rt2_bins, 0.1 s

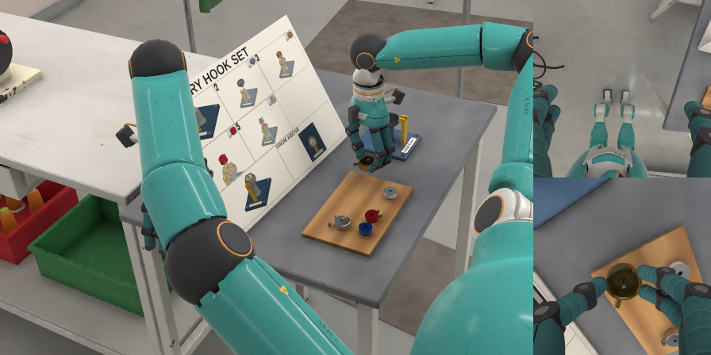R 408 -521 63, 0 1 -100, -86 51 1, 30, tips 0 -24 145, 12 23 146, -12 24 146. L 527 -35 268, 0 0 -100, 0 -100 0, 126, tips 0 75 145, 12 -74 147, -12 -74 147. Base. Camera 11 673 955, 38 -71 -59, -91 -42 -7

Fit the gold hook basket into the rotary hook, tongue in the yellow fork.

0 129 122 131 128 128 152 224 128 128 128 128 128 128 128 128 128 128 128 128 128 128 128 0 128 128 128 128 128 128 128 128 128 128 128 128
